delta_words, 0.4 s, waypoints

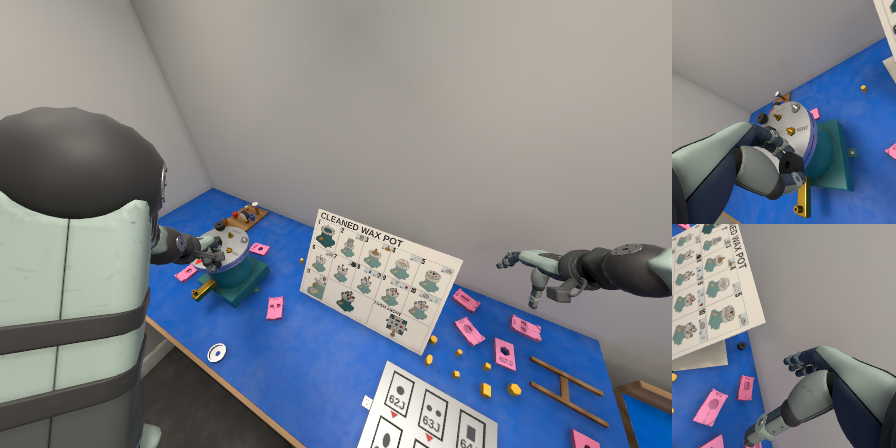R 395 426 275, 1 100 -1, -8 1 100, 81, tips 13 -10 103, 18 89 104, 3 90 105, -11 90 102. L -325 480 373, 0 100 0, 19 0 -98, 23, tips 13 -22 104, 20 -56 105, 5 -58 105, -9 -36 47. Base. Camera 1502, 0 67 74, 100 0 0

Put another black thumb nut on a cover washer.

R away 1 tipaway 0 L left 16 up 2 away 27 close 15t501482495i499508498m500509497r500500500 B500500500
